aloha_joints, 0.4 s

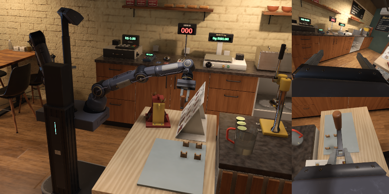R joints 92 44 25 11 116 -101 79, -70 -818 274, -64 -5 -76, -8 100 0, 23. L joints 47 -17 -2 150 84 73 39, 328 204 266, 82 -57 -7, -56 -82 11, 110. Torso joints 481. Base. Camera -1620 -1085 886, 89 29 -36, 32 -95 3
[0.819, -0.295, -0.043, 2.618, 1.463, 1.276, 0.673, 1.00, 1.598, 0.771, 0.440, 0.186, 2.024, -1.767, 1.370, 0.21, 0.481, 0.000, 0.000, 0.000]

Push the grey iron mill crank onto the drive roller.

[0.818, -0.299, -0.041, 2.620, 1.465, 1.274, 0.673, 1.00, 1.596, 0.776, 0.437, 0.178, 2.020, -1.767, 1.367, 0.00, 0.481, 0.073, 0.066, 0.062]
